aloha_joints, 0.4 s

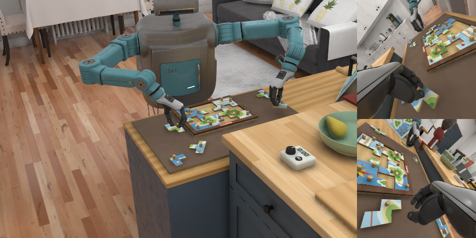R joints 104 42 -87 95 95 -54 -11, 590 -111 71, 1 2 -100, 47 88 2, 18, tips 15 30 125, 24 63 125, 6 63 125. L joints 128 72 -115 98 118 -54 -40, 547 343 81, 0 1 -100, -57 82 0, 5, tips 15 -36 125, 24 -56 126, 7 -55 126. Torso joints 151. Base. Camera 2191 -370 968, -87 15 -48, 20 98 -6
[2.240, 1.263, -2.014, 1.703, 2.064, -0.949, -0.701, 0.05, 0.015, -0.036, 0.125, 0.024, -0.056, 0.126, 0.007, -0.055, 0.126, 1.808, 0.730, -1.512, 1.663, 1.655, -0.942, -0.185, 0.18, 0.015, 0.030, 0.125, 0.024, 0.063, 0.125, 0.006, 0.063, 0.125, 0.151, 0.000, 0.000, 0.000]

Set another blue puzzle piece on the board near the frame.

[2.166, 1.139, -1.945, 1.714, 2.278, -1.164, -1.182, 0.00, 0.015, -0.040, 0.124, 0.023, -0.055, 0.125, 0.007, -0.053, 0.125, 1.880, 0.614, -1.615, 1.485, 1.312, -0.930, 0.464, 0.19, 0.015, 0.030, 0.125, 0.024, 0.063, 0.125, 0.006, 0.063, 0.125, 0.151, 0.000, 0.000, 0.000]
